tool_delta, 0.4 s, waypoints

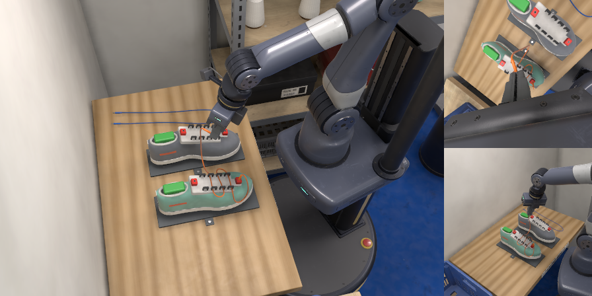R -17 973 710, -29 96 -6, 41 18 89, 2. Base. Camera 1239, 0 83 56, 100 0 0

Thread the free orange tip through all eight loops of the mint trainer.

R480494572500500567498 B501499500
